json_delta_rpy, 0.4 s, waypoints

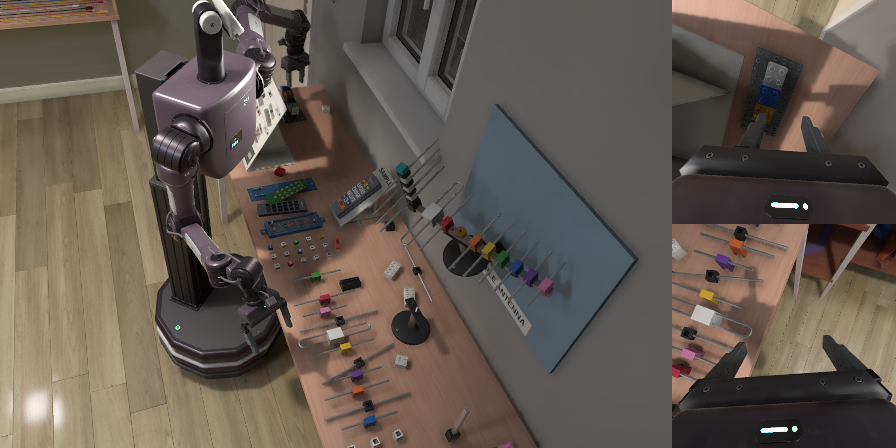R 436 -399 109, 45 -19 -88, -39 -92 0, 110. L -20 735 121, 3 2 -100, 51 86 3, 50. Base. Camera 797 -1141 1448, -20 66 -73, 92 37 9

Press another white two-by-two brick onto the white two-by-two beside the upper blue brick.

{"right": {"position": {"x": -0.1, "y": -0.3, "z": 0.0}}, "left": {"position": {"x": 59.4, "y": 13.7, "z": -19.6}, "rotation": {"roll": -0.7, "pitch": -3.0, "yaw": 25.2}}}
